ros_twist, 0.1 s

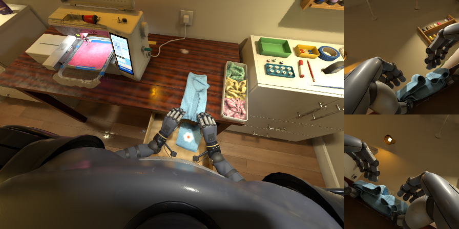R 383 -86 208, 85 43 -32, 28 14 95, 34, tips 15 24 125, 21 73 125, 4 72 125, -13 73 122, -27 75 109. L 383 8 211, 85 -43 -31, -28 14 -95, 37, tips 15 -21 124, 21 -73 125, 4 -72 125, -13 -73 122, -28 -76 109. Base. Camera 110 11 802, 41 8 -91, 19 -98 0

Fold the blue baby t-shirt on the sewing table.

right_twist: {linear: {x: 0.000, y: 0.000, z: 0.000}, angular: {x: 0.00, y: 0.00, z: 0.00}}
right_gripper: {position: 0.024}
right_thumb: {thumb_x: 0.001, thumb_y: 0.017, thumb_z: 0.000}
right_index: {index_x: 0.000, index_y: -0.012, index_z: 0.000}
right_middle: {middle_x: 0.000, middle_y: -0.012, middle_z: 0.000}
right_ring: {ring_x: 0.000, ring_y: -0.012, ring_z: 0.000}
right_little: {little_x: 0.000, little_y: 0.000, little_z: 0.000}
left_twist: {linear: {x: 0.000, y: 0.000, z: 0.000}, angular: {x: 0.00, y: 0.00, z: 0.00}}
left_gripper: {position: 0.030}
left_thumb: {thumb_x: 0.000, thumb_y: -0.010, thumb_z: 0.000}
left_index: {index_x: 0.000, index_y: 0.009, index_z: 0.000}
left_middle: {middle_x: 0.000, middle_y: 0.012, middle_z: 0.000}
left_ring: {ring_x: 0.000, ring_y: 0.014, ring_z: 0.000}
left_little: {little_x: 0.000, little_y: 0.000, little_z: 0.000}
cmd_vel: {linear: {x: 0.000, y: 0.000}, angular: {z: 0.00}}
